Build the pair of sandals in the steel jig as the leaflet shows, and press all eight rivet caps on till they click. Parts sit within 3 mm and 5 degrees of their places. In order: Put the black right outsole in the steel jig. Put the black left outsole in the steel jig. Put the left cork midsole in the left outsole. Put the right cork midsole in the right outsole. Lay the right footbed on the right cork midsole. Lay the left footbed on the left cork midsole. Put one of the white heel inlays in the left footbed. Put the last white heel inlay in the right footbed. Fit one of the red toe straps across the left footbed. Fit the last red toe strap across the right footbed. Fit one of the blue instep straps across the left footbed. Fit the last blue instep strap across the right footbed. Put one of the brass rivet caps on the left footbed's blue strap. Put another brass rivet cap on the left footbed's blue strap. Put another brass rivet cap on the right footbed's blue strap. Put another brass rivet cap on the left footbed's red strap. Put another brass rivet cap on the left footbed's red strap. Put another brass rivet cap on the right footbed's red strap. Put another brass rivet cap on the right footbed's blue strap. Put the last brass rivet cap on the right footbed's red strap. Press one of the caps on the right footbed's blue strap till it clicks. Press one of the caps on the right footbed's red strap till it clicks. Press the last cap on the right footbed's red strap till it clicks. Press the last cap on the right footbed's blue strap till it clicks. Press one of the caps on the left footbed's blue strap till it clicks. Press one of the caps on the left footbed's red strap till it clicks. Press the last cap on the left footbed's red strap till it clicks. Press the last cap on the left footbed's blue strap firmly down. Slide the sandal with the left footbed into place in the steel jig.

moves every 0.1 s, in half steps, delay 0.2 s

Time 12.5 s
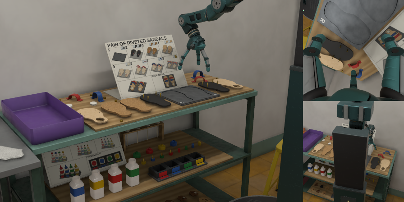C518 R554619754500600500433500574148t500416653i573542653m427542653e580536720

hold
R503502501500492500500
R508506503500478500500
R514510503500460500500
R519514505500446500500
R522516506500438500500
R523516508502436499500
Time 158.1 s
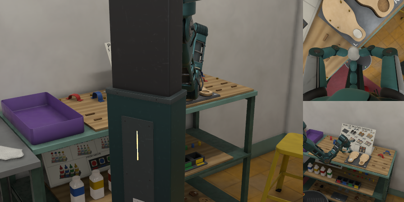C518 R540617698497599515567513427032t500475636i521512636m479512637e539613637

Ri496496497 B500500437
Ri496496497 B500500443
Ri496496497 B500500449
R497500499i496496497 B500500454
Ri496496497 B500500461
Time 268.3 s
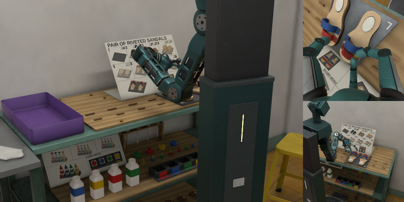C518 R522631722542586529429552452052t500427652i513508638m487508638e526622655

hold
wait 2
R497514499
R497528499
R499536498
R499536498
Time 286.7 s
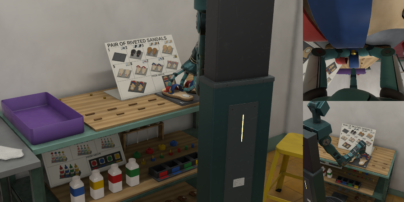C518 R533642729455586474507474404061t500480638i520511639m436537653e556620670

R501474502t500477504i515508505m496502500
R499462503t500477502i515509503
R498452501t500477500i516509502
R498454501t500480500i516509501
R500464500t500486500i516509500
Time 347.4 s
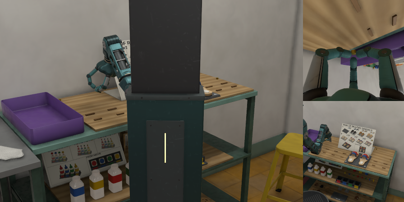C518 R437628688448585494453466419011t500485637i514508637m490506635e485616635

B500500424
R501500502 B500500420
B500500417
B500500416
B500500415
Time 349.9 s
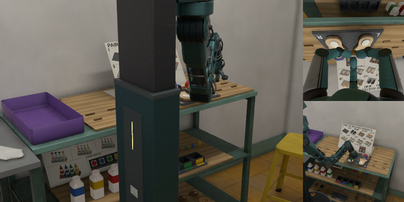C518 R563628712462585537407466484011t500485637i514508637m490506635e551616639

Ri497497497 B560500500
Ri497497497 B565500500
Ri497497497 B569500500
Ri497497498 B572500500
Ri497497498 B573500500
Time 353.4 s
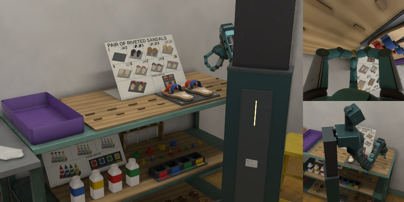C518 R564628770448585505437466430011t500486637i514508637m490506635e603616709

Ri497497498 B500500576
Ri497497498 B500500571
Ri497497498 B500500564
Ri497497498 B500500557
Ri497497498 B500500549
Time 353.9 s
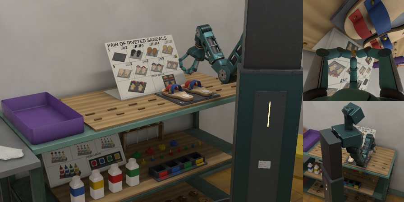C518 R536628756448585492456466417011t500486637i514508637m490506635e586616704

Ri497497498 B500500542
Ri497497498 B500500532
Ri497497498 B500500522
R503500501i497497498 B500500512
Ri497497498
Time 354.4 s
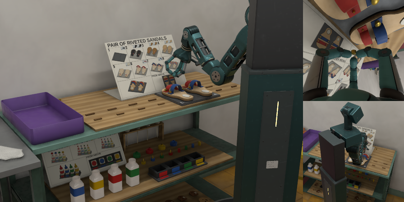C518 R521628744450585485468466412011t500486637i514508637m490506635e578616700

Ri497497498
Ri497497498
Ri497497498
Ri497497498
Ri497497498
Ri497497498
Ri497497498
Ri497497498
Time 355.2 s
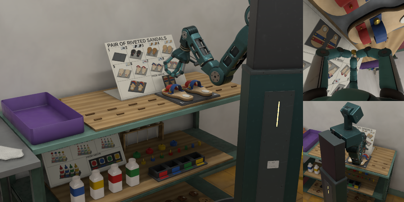C518 R521628744449585485468465412011t500486637i514508637m490506635e578616700

Ri497497498
Ri497497498
R503502497502492499500i497497498
R508506492504484500500i497497498
R513510490504474500500i497497498
R516512487506468500500i497497498
R516512487507462501500i497497498
R517514484508462503500i497497498
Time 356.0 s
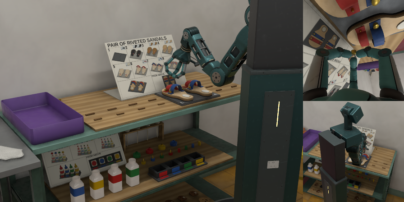C518 R523630741453586479484469406011t500486637i514508637m490506635e580618699

R518514486506462504500i497497498
R516512487506466504500i497497498
R513510490503472503500i497497498
R508508492502480504500i497497498
R505504496501490502500i497497498
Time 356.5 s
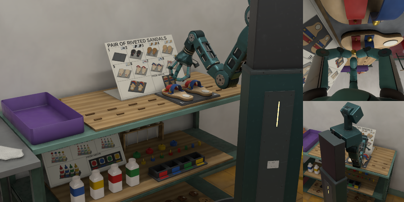C518 R527633738458586470515474405011t500486637i514508637m490506635e585620697

Ri497497498
Ri497497498
Ri497497498
Rm504498501
Rm494503504
Rm494504504
Rm493504504
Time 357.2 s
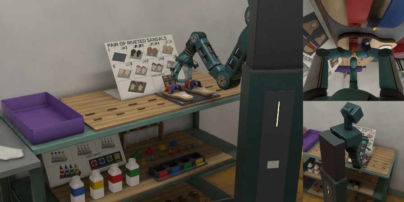C518 R528634737459586469519474405010t500486637i514508637m492505635e586620697

Rm493504504
Rm493504504
Rm493504504
Rm493504503
Rm493504503
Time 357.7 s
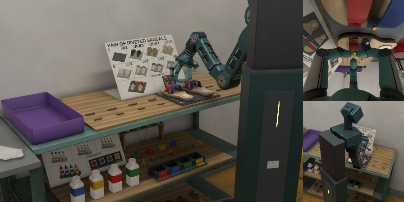C518 R528634737459586469519474405019t500486637i514508637m480511642e586620697

Rm492504503
hold
hold
Rm484509503
Rm484509503
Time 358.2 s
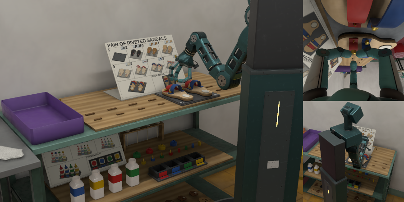C518 R528634737459586469519474405026t500486637i514508637m471517646e586620697

Rm485509502
Rm489506501
Rm492505501
Rm494504501
hold
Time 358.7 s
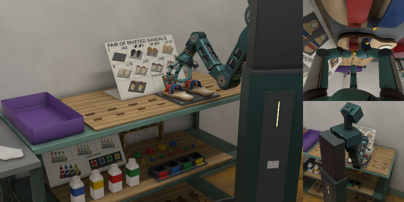C518 R528634737459586469519474405042t500485637i514508637m451528650e586620697

hold
hold
hold
hold
hold
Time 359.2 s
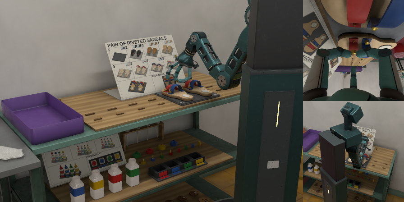C518 R528634737459586469519474405045t500486637i514508637m446531651e586620697

R497514499
R497530499
R497536499
R500530500
R500522500
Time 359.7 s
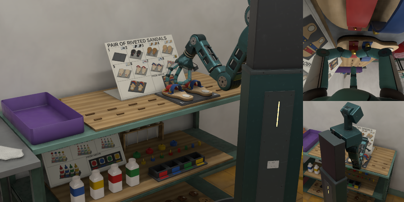C518 R527638737459586468519474405045t500486637i514508637m446531651e587622695

R500514500
R500506500
hold
hold
hold
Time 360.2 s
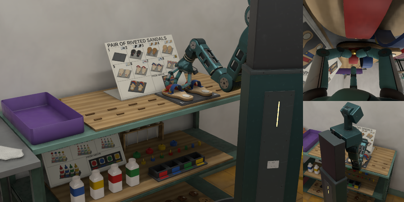C518 R527642737459586469519474405045t500486637i514508637m446531651e588622693

Rt500501499i498499499
hold
hold
hold
hold
hold
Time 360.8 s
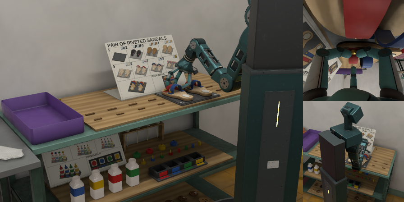C518 R527642737459586469519474405045t500486637i514508637m446531651e588622693

Rt500498501i501501500
Rt500497501
Ri502501501
Rt500497501i502501501
Rt500497501i502501501
Rt500497501i502501501
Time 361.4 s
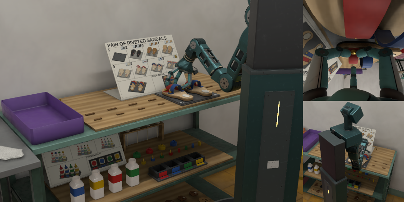C518 R527642737459586469519474405051t500480639i517510638m446531651e588622693

Rt500497502i502501501
Rt500497502i502501501
Rt500497502i502501501
Ri502501501
Rt500497501i502501501
Rt500497501i502501501
R500498500t500476505i514508505m495503501
R500486500t500477504i514508505
R500474500t500477503i515509505m495503501
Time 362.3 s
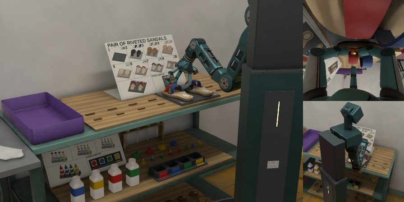C518 R527642737459586469519474405057t500475641i520512640m446531651e588622694

R500464500t500476500i515509503m495503501
R500452500t500477499i516509503m495503501
R499454498t500483499i516509501m495503500
R499464498t500489500i516509500m496502500
R500480500t500493501i516509499
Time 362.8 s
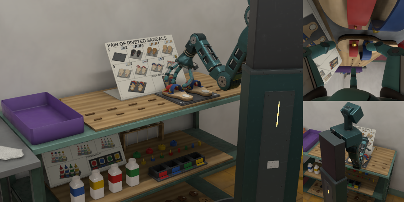C518 R527633737459586469519475405109t500435645i544525647m437536653e585620698

Rt500493501i516509497
Rt500493500i514508497
Rt500493500i511506498
R503500501t500511506i489494506m502499500
R517502510501508497500t500520507i476486508m507496500
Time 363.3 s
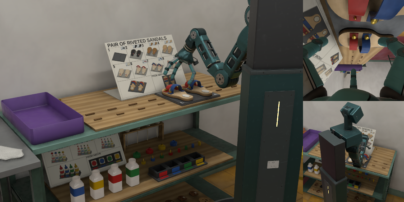C518 R527629737459586469519474405138t500423645i567539645m434538652e584619699

R537504522501518497500t500517505m510494500
R558504535501528497500t500507502i485491503m510494500
R572504544502534495500i489493501m510494500
R580504547502538495500i490494496m510494500
R581506549501540497500t500504500i490494491m510494500
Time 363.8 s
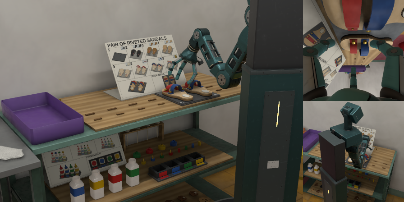C518 R536630742456587476505475403101t500440653i545526653m445532652e589620699

R584508552501540497500t500508500i491495487m510494500
R584512556502538499500t500511500i493496490m510494498
R575508562501538502500t500510500i491495493m510494493
R566506570501540502500t500512495i491495497m510494489
R544504586502536504500t500512490i494497499m511494487
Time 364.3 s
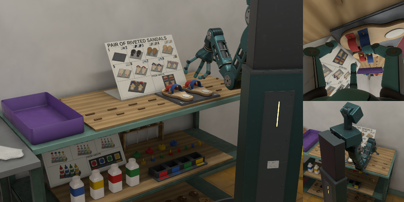C518 R559632758451587494467475409064t500451653i526515638m463522650e597622700

R520504600502530504500t500511487i495497500m510494491
R490504608501522502500t500511489i496498500m509495495
R467502604501514502500t500510494i497498500m508495499
R448500599t500507497m505497499
R437498593502504499500t500505499m505497500
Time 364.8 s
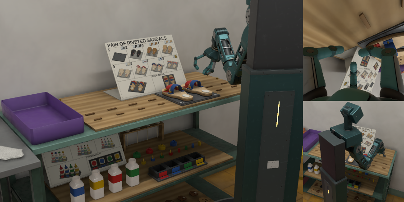C518 R562633783449586506447474419034t500470637i518510637m478513637e597615712

R431498591502502499500t500504500
R426498589t500505500
R419498581t500503500i498499499m502499499
R414502565t500506497i492496495m507496495
R422522526t500501500i499500500m501500500
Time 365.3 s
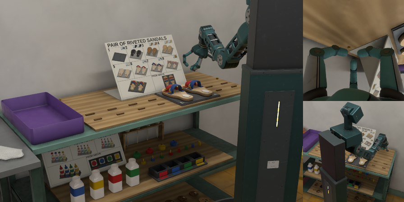C518 R547633805449586506446473420024t500477637i517510637m483510637e587596729

R436544487t500504498i496498498m504497498
R463552478t500500501i504502502m497502502
R485544489t500500501
R495526498i504502502
hold
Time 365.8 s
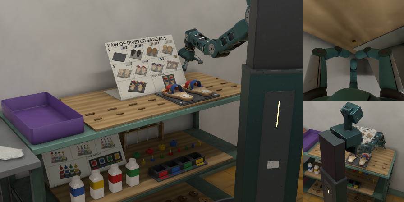C518 R532641808449586507446474420017t500481635i514508635m486508635e580591730

hold
hold
hold
hold
hold
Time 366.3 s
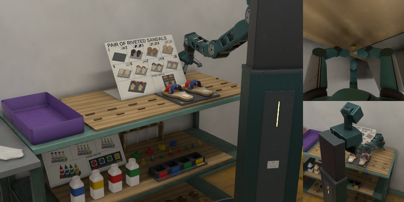C518 R532643808449586507446474420021t500481636i517510636m484509636e580591730

R494514500
R486526502
R484530502
R486524503
R490516502
R494508500
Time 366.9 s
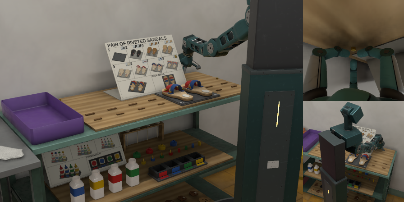C518 R529648809449586507446474420021t500481636i517510636m484509636e578588732

hold
R499502498
hold
hold
Rt500505500i496498500m504498500
hold
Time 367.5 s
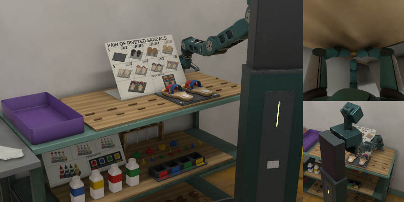C518 R528650809449586507446474420021t500481636i516509636m484509636e577587732

R498502501t500504500i496498500m504498500
Rt500501499i498499499m502499499
Rt500503498i495497497m504498497
Rt500505496i492495494m506496495
Rt500506496i491495493m507496495
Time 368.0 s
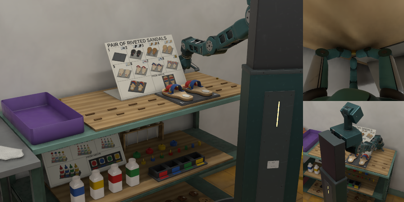C518 R528650809449586507446474420013t500485636i514508636m488507635e577587732

Rt500507495
Rt500508495i489494492m504498498
Ri489494493
Rt500507496i490494493m501500500
Rt500506496i491495494m498501501
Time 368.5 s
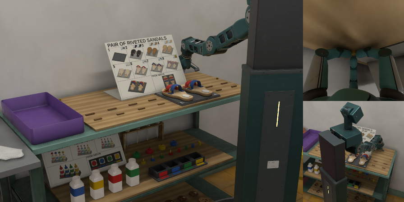C518 R528650809449586507446474420007t500485636i514508636m496502630e577587732

Rt500505497i492496495m497502503
Rt500504497i493496496m496502503
Ri494496496
Rt500504498
hold
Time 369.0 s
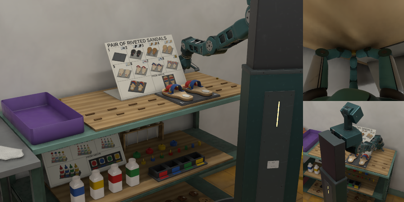C518 R528650809449586507446474420009t500486636i514508636m493504633e577587732

hold
R507484506502496499500
R519468514504492500500
R543468530511482500500t500503498i495497497m499501501
R565482538516474498500t500502499i496498498m497501502
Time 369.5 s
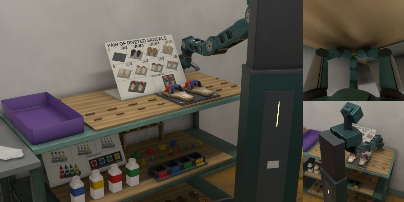C518 R529647810449586507448476418010t500486637i514508636m492505633e578588732

R574488522516466496500
R568490492512464497500
R552486448505466496500
R537484416500468496500
R525482397497470497500t500503498i496498497m501500499
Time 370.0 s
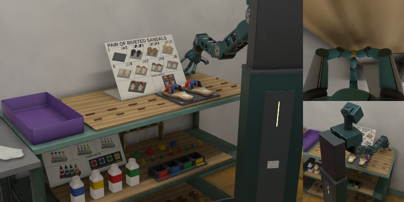C518 R547642808451587500475486404011t500485637i514508637m490506635e589597730

R516482392493474499500i495497497
R512484393490476497500t500504497m502499498
R510484392488478498500i493496496m503499499
R510484392488478498500t500505497i493496495m503498499
R510484392489478500500m502499499
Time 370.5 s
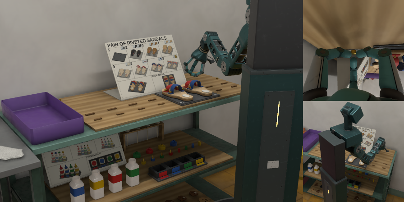C518 R551638783453588487494483402010t500485637i514508637m491505633e594612715

R509484397489478500500
R507486406489480500500t500504497i494497496m499501500
R505490429491484499500i495497496m498501501
R504494451494490500500t500503498i495498497m498501502
R503496475
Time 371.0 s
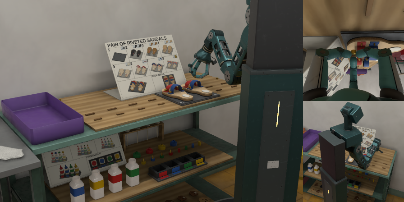C518 R553634758457587474511476403009t500485637i514508637m492504633e597619705

R501498491t500502498i496498497m498501501
Rt500502499i497498498m498501501
R498500501498500501500
hold
Rm504498501
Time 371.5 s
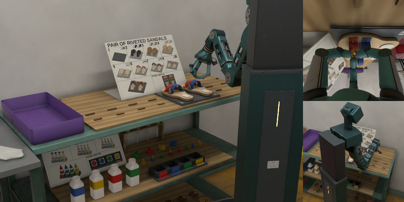C518 R554634754457586471513475404011t500485637i513508637m490506635e597620704

Rm494504504
Rm493504504
Rm493504504
Rm493504504
Rm493504504
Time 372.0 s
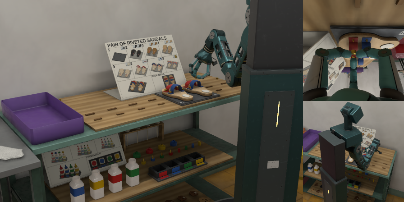C518 R554634754457586471513474404016t500485637i513508637m484509639e597620704

Rm493504503
Rm493504503
Rt500502498m493504503
hold
hold
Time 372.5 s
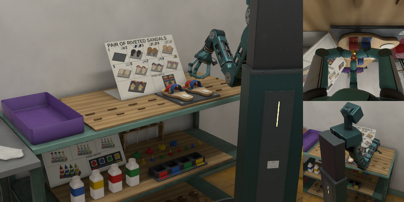C518 R554634754457586471513474404024t500485637i513508637m474515645e597620704

hold
Rm484509503
hold
Rm485509502
Rm489506502
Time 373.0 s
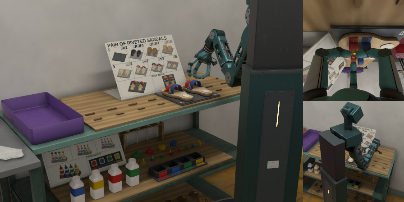C518 R554634754457586471513474404036t500485636i513508637m459524649e597620704

Rm492505502
Rm494504502
hold
hold
hold
hold
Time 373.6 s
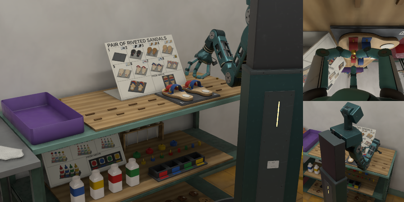C518 R554634754457586471513474404044t500485636i513508637m448530651e597620704

hold
hold
R501514502
R501530502
R500536500
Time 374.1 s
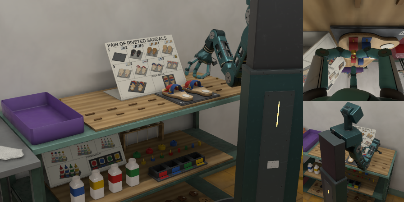C518 R554635755457586471513475404044t500485636i513508637m448530651e597620704

R500532500
R500522500
R500514500
hold
hold
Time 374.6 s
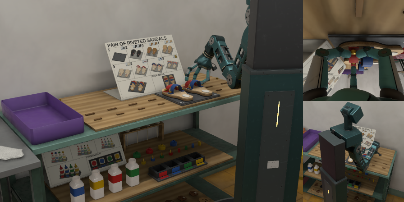C518 R553642755457586471513474404044t500485636i513508637m448530651e598622701

hold
Ri498499499m499501500
hold
hold
Rm499501500
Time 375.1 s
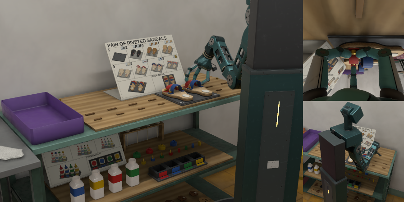C518 R553642755457586471513474404044t500485636i513508637m447531651e598622700

hold
Rt500501499
hold
hold
Rt500497501i501501499
Ri501501500
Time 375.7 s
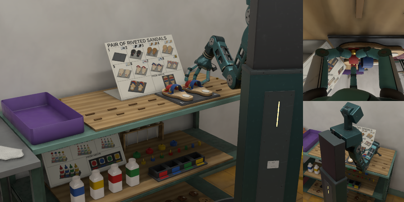C518 R553642755457586471513474404045t500485636i513508637m446531651e598622700

Ri502501501
Rt500497501i502501501
Ri502501501
Rt500497502i502501501
Rt500497502i502501501
Rt500497502i502501501
Rt500497502i502501501
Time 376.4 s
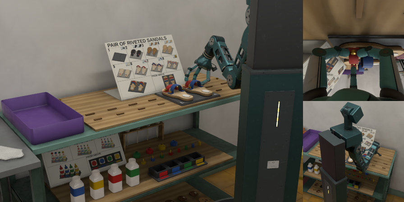C518 R554642755457586471513474404054t500477640i518510638m446531651e598622700

Rt500497502i502501501
Rt500497501i502501501
Rt500497501i502501501
Rt500476505i514508506m495503501
R500488500t500477504i514508506
R500474500t500477503i515509505m494503501
R500462500t500476500i515509504m494503501
R501452502t500479498i516509502m494503500
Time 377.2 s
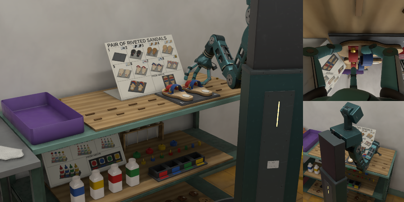C518 R554639755457586471513475404085t500453645i531518645m441534652e598621702

R500454500t500484499i516509501m495503500
R500464500t500491501i516509500
R500482500t500493501i516509499
R500494500t500493501i516509498
Rt500493500i514508497
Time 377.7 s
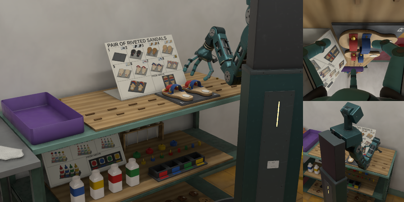C518 R554630755457586471513475404125t500429645i556532647m434538653e596618706

Rt500493500i511506498
R503500503t500506505i490494506m502499500
R513502516500510496500t500520507i477487508m507496500
R524504533501524491500t500518506m510494500
R538506551502540488500t500509503i485491503m510494500
